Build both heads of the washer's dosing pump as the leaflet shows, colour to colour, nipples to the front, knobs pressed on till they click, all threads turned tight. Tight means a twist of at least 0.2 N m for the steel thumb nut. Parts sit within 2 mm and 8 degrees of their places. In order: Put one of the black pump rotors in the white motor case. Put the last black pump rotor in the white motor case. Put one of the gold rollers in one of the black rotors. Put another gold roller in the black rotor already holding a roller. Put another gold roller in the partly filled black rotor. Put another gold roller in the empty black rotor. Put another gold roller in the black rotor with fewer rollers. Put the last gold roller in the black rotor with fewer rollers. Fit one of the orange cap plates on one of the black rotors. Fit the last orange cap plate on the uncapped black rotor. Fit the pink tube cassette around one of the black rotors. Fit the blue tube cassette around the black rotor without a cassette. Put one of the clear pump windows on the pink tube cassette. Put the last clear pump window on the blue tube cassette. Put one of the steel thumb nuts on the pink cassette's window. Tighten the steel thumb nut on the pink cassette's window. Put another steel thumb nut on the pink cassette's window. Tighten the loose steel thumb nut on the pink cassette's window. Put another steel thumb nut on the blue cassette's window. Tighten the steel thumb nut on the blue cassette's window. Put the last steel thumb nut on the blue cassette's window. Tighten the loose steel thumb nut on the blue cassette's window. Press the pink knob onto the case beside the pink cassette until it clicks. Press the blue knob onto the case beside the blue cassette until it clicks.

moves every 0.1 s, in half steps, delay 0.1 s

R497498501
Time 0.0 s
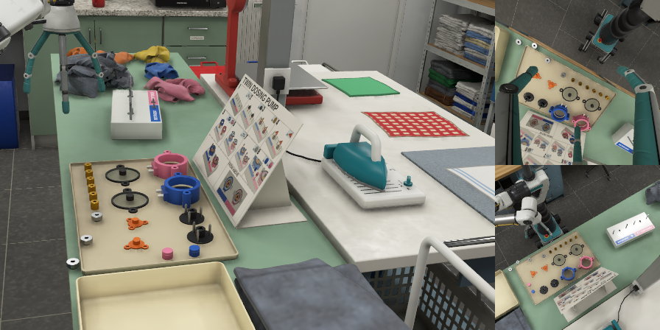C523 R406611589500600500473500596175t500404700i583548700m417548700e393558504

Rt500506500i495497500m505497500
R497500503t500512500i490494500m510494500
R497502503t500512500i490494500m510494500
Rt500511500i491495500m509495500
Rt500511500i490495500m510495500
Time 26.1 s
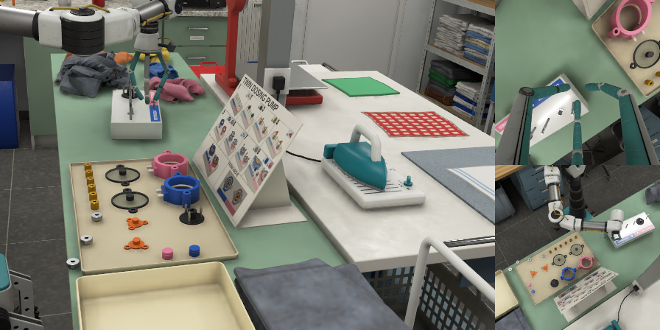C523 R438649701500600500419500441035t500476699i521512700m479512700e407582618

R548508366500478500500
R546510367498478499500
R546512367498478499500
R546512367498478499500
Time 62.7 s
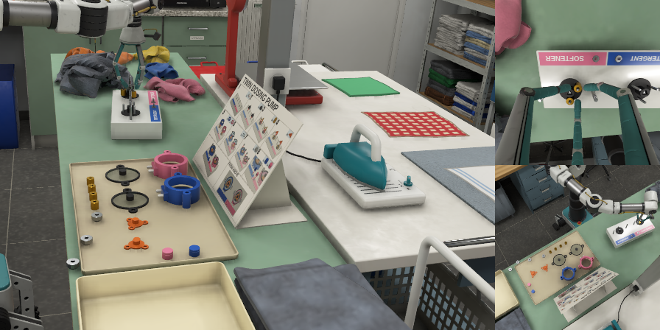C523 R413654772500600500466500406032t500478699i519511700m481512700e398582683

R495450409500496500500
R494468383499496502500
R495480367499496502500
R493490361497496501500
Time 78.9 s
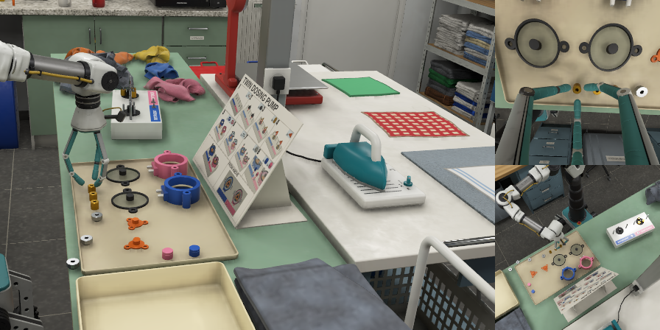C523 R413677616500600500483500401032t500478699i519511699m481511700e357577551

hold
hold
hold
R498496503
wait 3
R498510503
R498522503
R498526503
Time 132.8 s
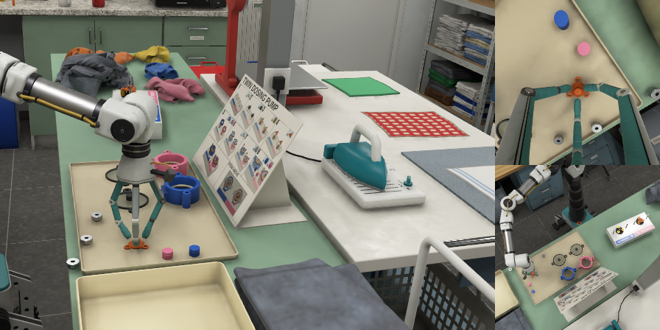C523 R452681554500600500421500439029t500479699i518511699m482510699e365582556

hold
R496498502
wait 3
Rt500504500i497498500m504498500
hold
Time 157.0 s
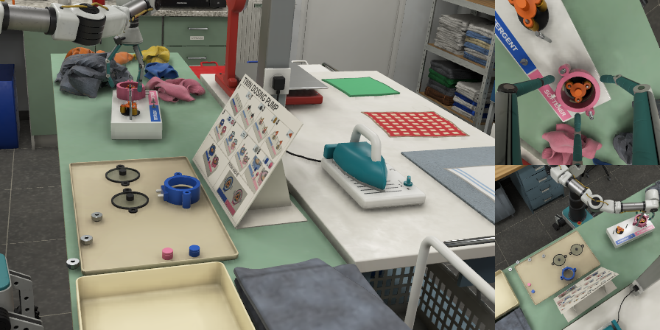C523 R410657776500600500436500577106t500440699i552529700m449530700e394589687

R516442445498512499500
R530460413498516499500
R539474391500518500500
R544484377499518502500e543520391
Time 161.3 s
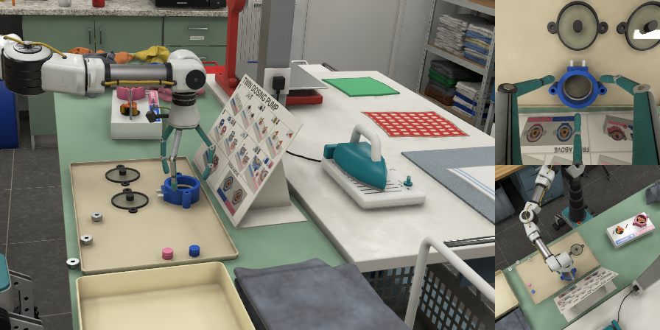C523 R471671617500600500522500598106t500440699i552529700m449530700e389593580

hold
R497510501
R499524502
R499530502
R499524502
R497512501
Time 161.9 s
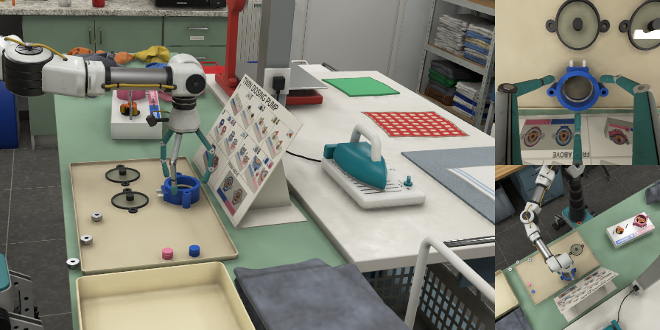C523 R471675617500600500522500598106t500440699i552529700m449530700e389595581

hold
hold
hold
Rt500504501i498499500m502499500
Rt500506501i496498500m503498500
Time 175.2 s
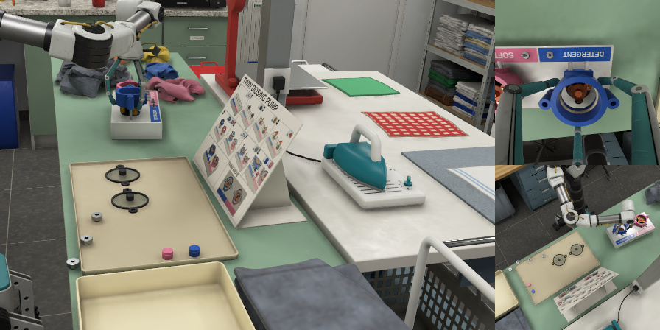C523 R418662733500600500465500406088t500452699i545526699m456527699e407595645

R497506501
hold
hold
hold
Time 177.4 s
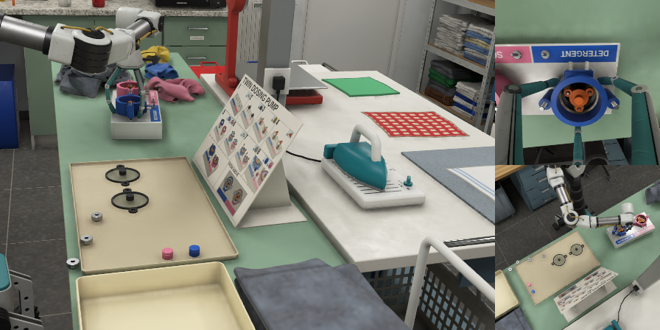C523 R418668733500600500465500406090t500451699i546527700m455527700e406598645

R497500501t500497500i502501500m498501500
Rt500497500i502501500m498501500
Rm498502500
Ri503501500m498502500
Ri503501500m498502500
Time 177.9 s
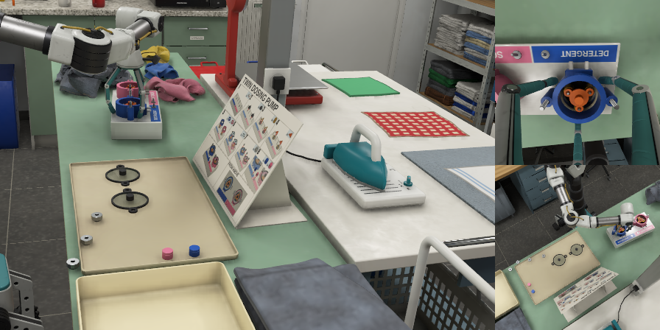C523 R418668733500600500465500406097t500448699i549528699m453529699e406599645

Ri503502500m498501500
hold
Rm498501500
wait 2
Rt500492500i506503499m493503499
R497498501t500490500i509505499m490504499
Ri509505500m490504500
Ri502501500m498500500
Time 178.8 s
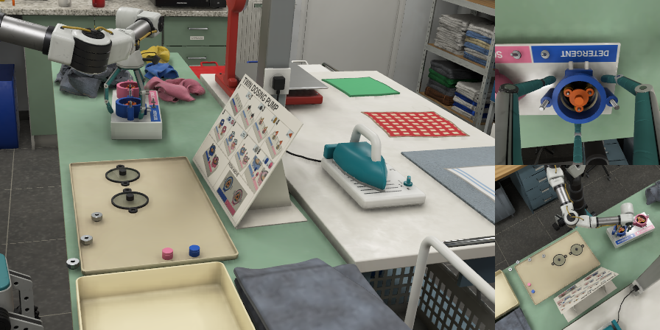C523 R418669733500600500465500406114t500439699i556533699m444533699e406599644

R497490501i497498501m503498501
R497478501i495497500
R497458501m503499500
R497440501i499499500
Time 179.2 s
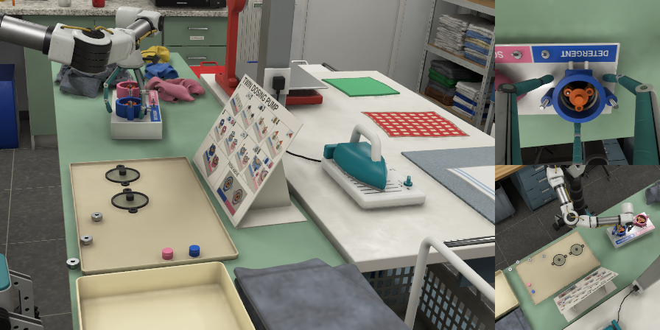C523 R418667733500600500465500406113t500438699i554532699m445532700e407597644

R496426502
R497422501
R497434501
R497460501
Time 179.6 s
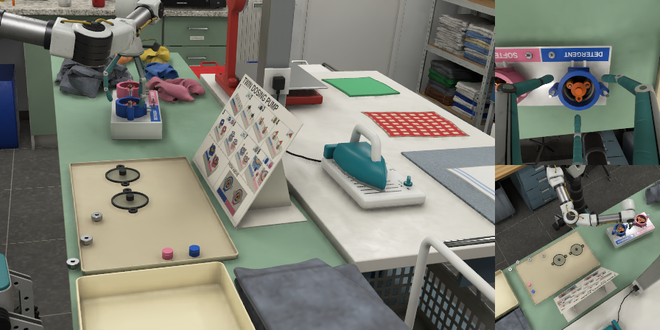C523 R418655733500600500465500406111t500438699i554531699m446531699e408592645

hold
hold
hold
hold
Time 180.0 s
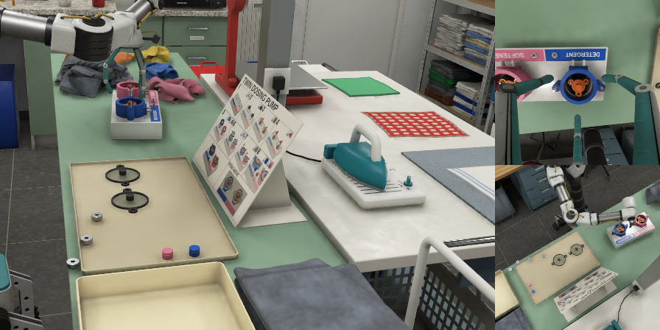C523 R418652733500600500465500406111t500438699i554531699m446531699e408591645

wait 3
R498484483500510500500t500506500i495497500m505496500
R502472462500518500500t500512500i490494500m510494500
R506468427500526500500t500513500i489494500m511493500
R508478400500528500500t500512500i489494500m511494500
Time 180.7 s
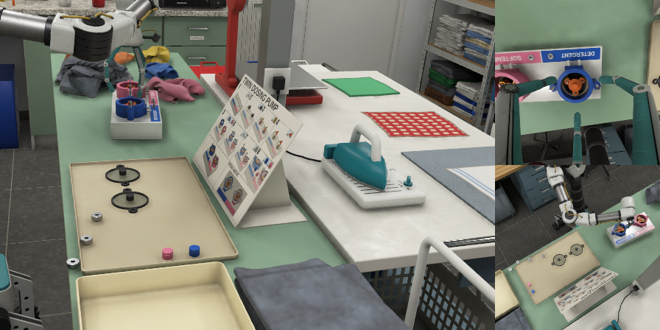C523 R418649727500600500458500409090t500450699i545526699m455526699e408590640

R509492378500528500500t500512500i489494500m511494500
R510502369500528500500t500512500i490494500m510494500
R512510365499528502500t500512500i490494500m510494500
R511516367499528502500t500512500i490494500m510494500
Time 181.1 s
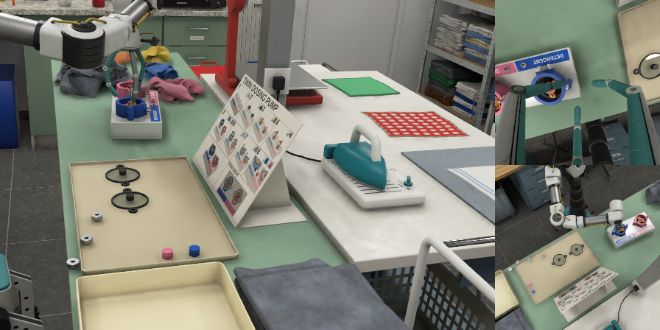C523 R421649706500600501443501418059t500465699i532518699m469518699e407590619

R512522368499528502500t500512500i490494500m510494500
R511526370497528501500t500504500i490494500m509495500
R510530372497528501500t500504500i496498500m504498500
R510534372497528501500t500501500m501500500
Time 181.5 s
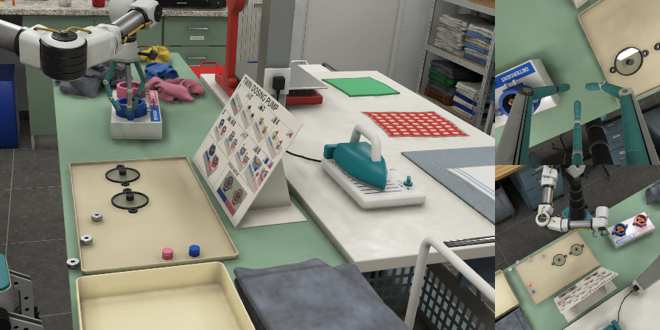C523 R423653683500600500430500428035t500475699i520512699m480512699e400591598

R509540373500528500500t500506499i495497499m505497499
R511544374500528500500t500501500i498499500m501499500
R510552376500528500500t500502499i497498499m503498499
R510558383500528500500t500499501i501501501m499501501
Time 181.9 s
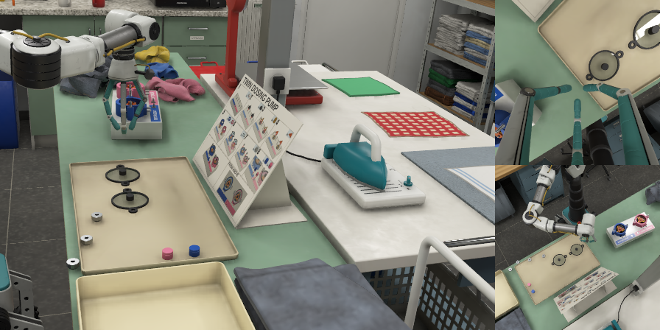C523 R425661662500600500420500441029t500479699i518510699m482510699e390591580

R508566396498528499500
R508568412498528499500
R503564439498526499500
R502554464500526500500
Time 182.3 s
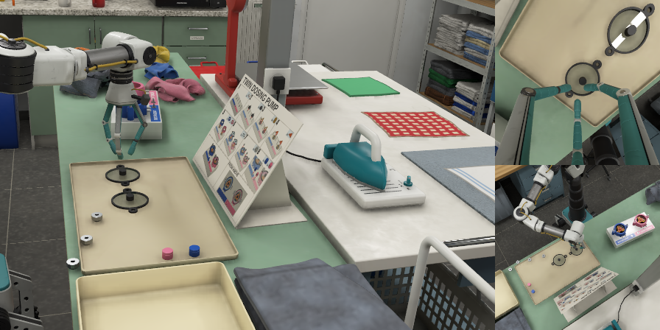C523 R427672645500600500411500455031t500478700i519511700m481511700e381590570

R499534486500518500500
hold
hold
hold
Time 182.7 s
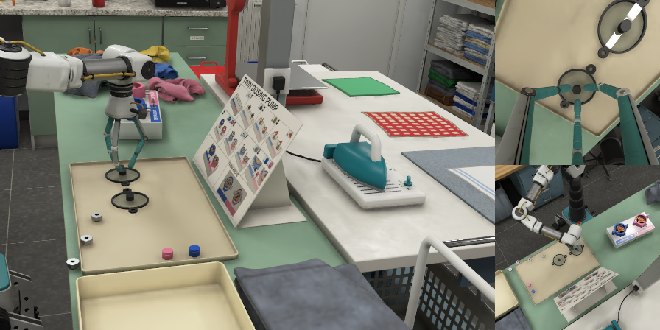C523 R427677643500600500408500462031t500478700i519511700m481511700e380591569

hold
R498508503
R500518504
R498524503
R498518503
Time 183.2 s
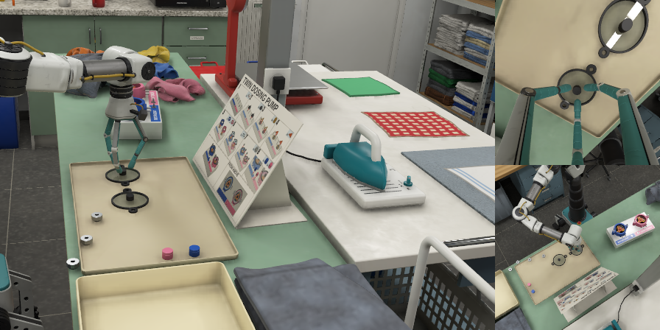C523 R428679644500600500408500462031t500478700i519511700m481511700e380592570

R496510502
hold
hold
hold
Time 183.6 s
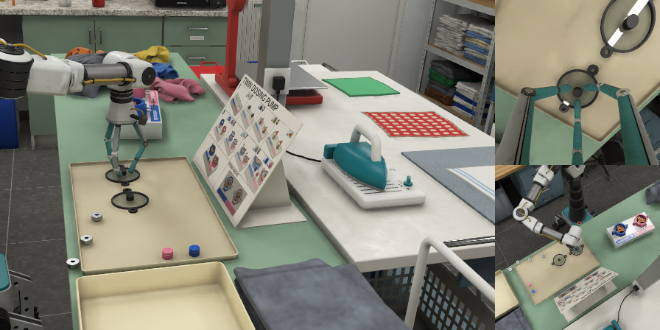C523 R428681644500600500408500462031t500478700i519511700m481511700e381593570

Rt500503500i497498500m503498500
Rt500506500i495497500m504497500
Ri495497500m504497500
Rt500506500i495497500m505497500
Rt500506500i495497500m505498500
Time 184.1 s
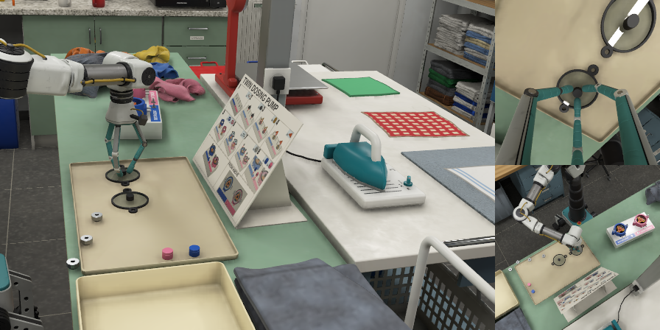C523 R428681644500600500408500462020t500484700i514508700m485508700e381593570

Rt500501500i499499500m505498500
Rt500504498i495497498m504498498
Rt500507497i491494496m507495497
R499494502
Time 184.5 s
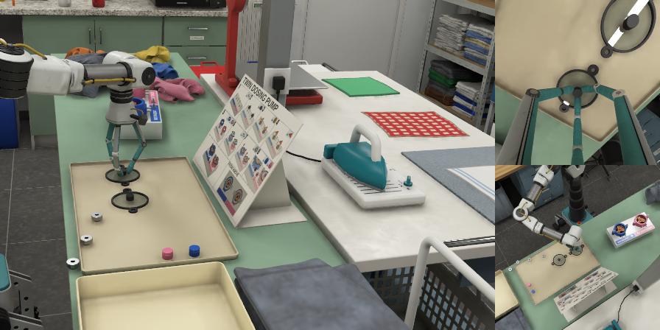C523 R428681644500600500408500462016t500486700i513508700m488507700e381593570

R498472503i492495497
R498446508
R493418528500502500500e510478506
R489404554
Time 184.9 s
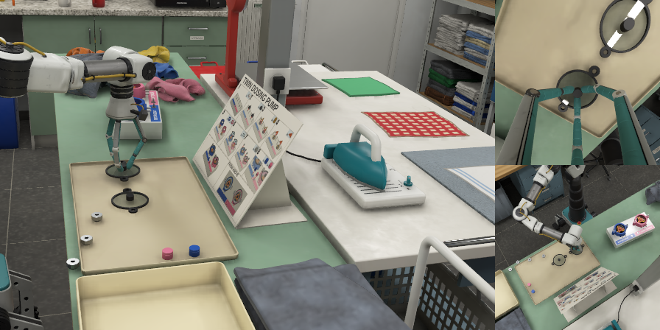C523 R428675645500600500407500462015t500486699i512508700m487507700e381591570

R485402584500504500500
R483412604
R481424619500504500500
R480434625
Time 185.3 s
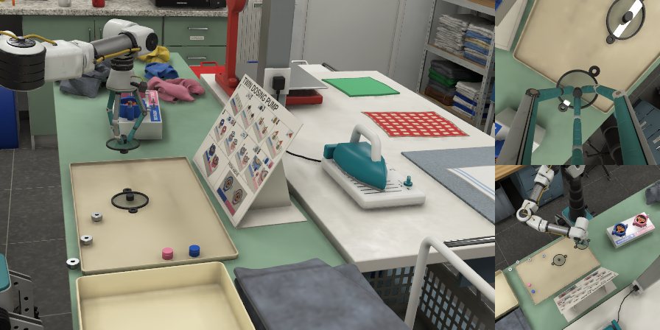C523 R425660661500600500407500464015t500486699i512508700m487507700e389590580

R480442630
R479448631500504500500
R479454634
R479458634500504500500i493494497m508497497e550494617
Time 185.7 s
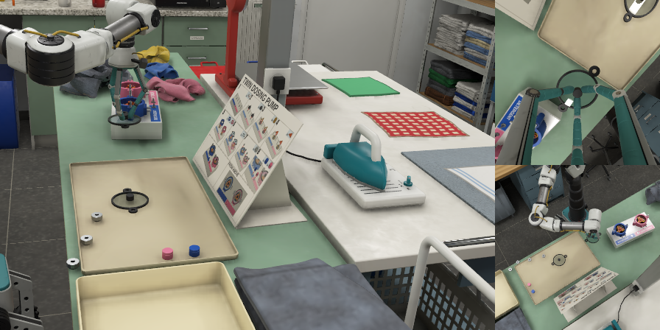C523 R422651683500600500406500466015t500486699i512508700m487507700e400592598

R478462636
R478466636500502500500
R477470637500504500500
R477472637e522476624
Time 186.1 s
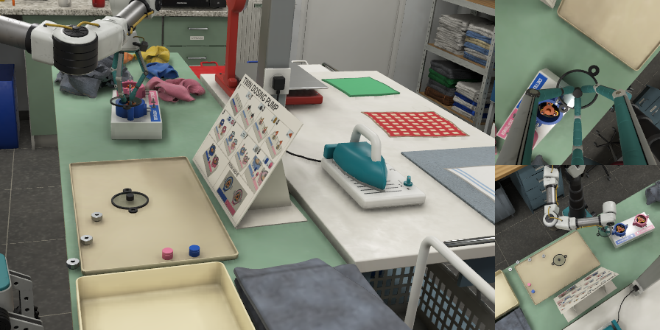C523 R419645706499600500406499467015t500486699i512507700m488507699e407590620

R476476639501504498500e516464623
R476478639e509462623
R477484637501504498500e500476627
R479486638
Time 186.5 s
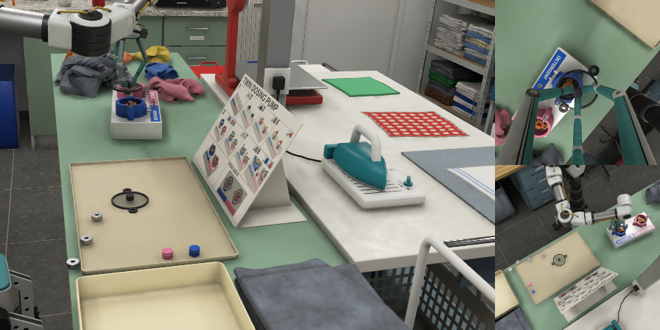C523 R416642729499600500405499469015t500486699i513507700m488507699e409584643

R479490638
R478494640501502498500
R476502639501504498500m507495497
R477510637
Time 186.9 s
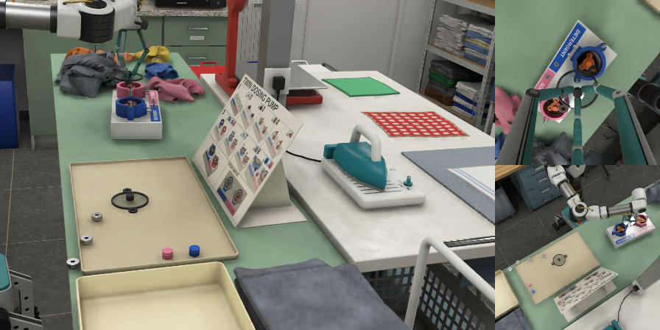C523 R413641753499600499404499471015t500486699i512507700m488507699e405582666

R478522629
R481532616502502497500
R484542586502504497500
R489544554
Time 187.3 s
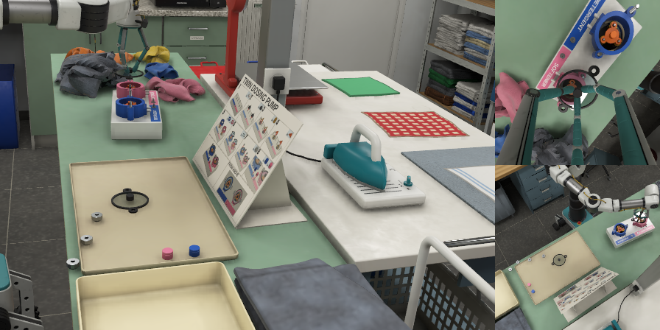C523 R410646773500600499404499472015t500486699i512507700m488507699e396582686

R496532523
hold
R497502501
hold
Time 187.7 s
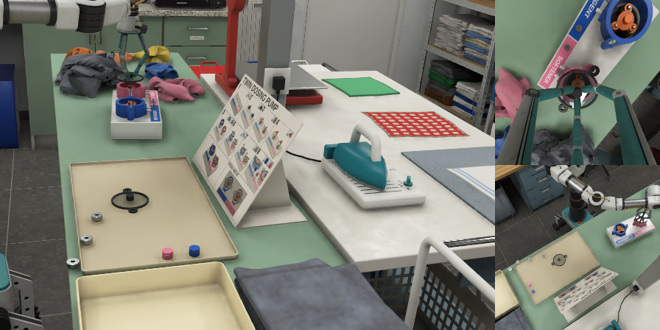C523 R410651776500600500404500473015t500486699i512507700m488507699e394583688

hold
R497498501
hold
R497500501500496500500
R496502502500492500500
R496506502500492500500
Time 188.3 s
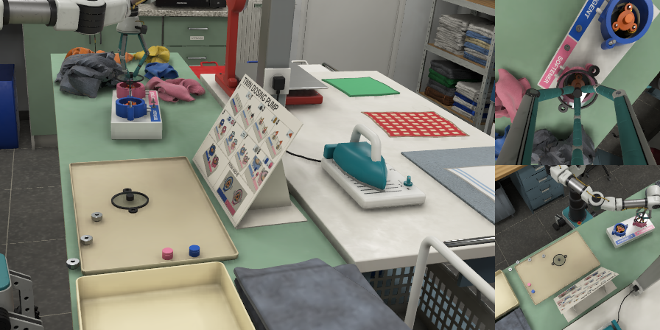C523 R410651776500600500404500472015t500486699i512507700m488507699e394584688

R496510502500494500500
hold
hold
hold
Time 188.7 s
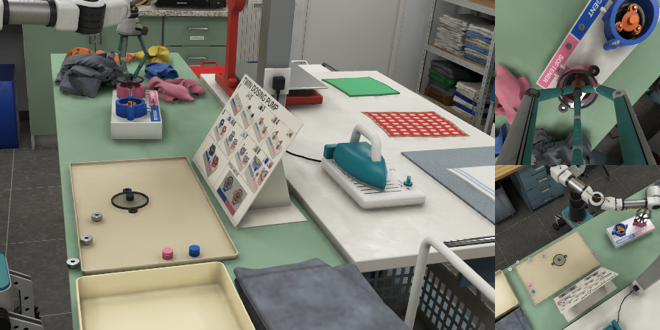C523 R410653776500600500405500469015t500486699i512507700m488507699e394584688

hold
R497504501
R497510501
R497516501
R497516501
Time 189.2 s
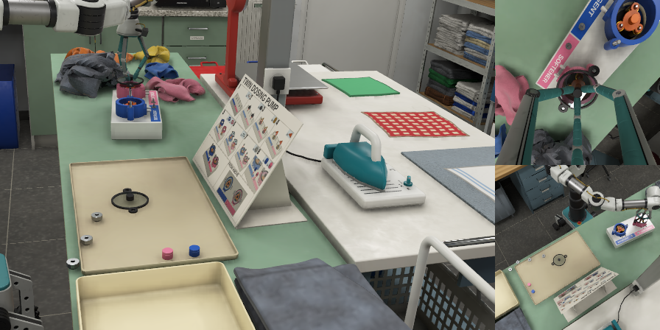C523 R410654776500600500405500469015t500486699i512507700m488507699e394585688

R497514501
R496512500
hold
hold
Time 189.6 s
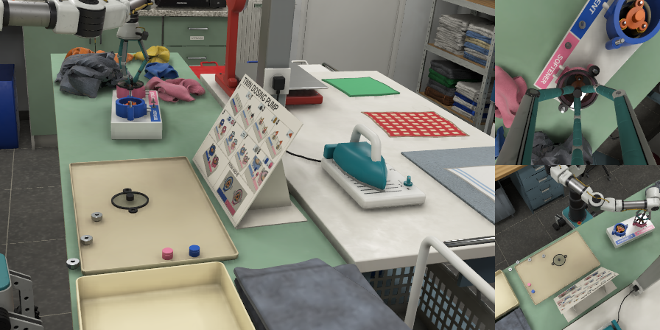C523 R410656777500600500405500469015t500486699i512507700m488507699e394586688

hold
Rt500503499i496497499m504498499
Rt500501500i500500501m500501500
Rt500499500i501501500m499501500
Rt500499500i502501500m499501500
Rt500498500i502501500m498501500
R497500501t500497500i503502500m498501500
Rt500493500i507504500m495503500
Rt500493500i507504500
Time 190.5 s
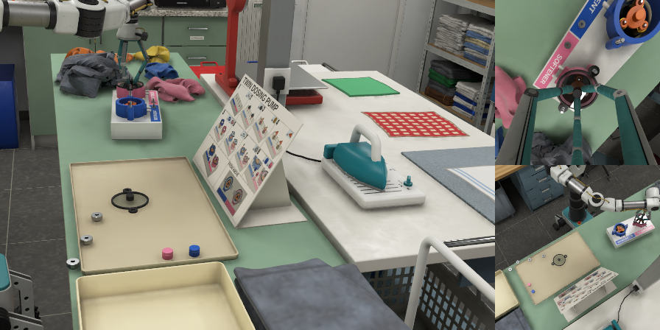C523 R409657776500600500405500469022t500482699i515509699m485508699e394587688

Rt500494500i506503500m496503500
Rm497502500
R497490501
R497472501t500501500i500499500m501499500
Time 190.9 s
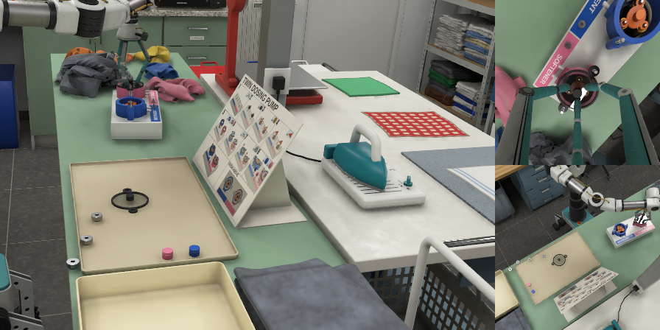C523 R410657776500600500405500469034t500476699i521512699m481511699e394586688

R501454487500504500500t500506498i493496498m508496498
R503444463500512500500
R510450427500520500500t500500501i500500501m498501501
R515464395500524500500
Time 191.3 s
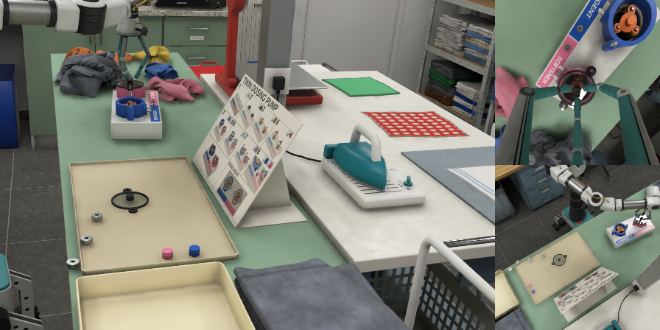C523 R410650773500600500404500473022t500481698i515509697m487508697e397583683

R521478373499524502500
R520486363499524502500
R520494359499524502500
R519498361497524501500
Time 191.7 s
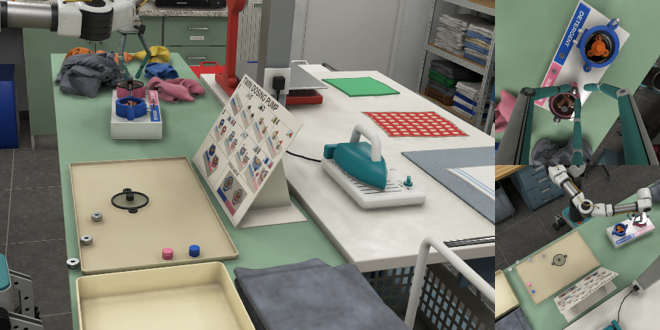C523 R414646752500600501401500487031t500478700i519511700m481511700e406585660

R521502362497524501500
R520502363497524501500
R521506362499524502500
R521508362499524502500
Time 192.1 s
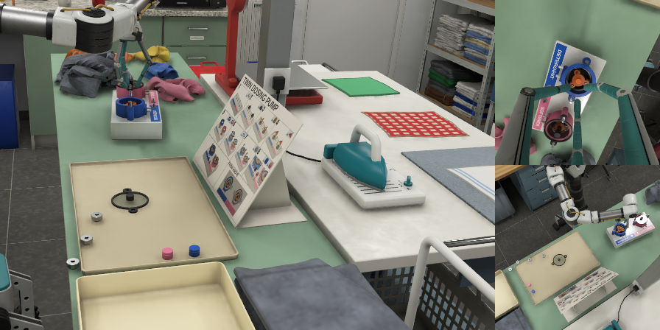C523 R418647728501600501400501501031t500478700i519511700m481511700e409586637

R521510362499524502500
R521512362497524501500
R521514362497524501500
R521514362497524501500
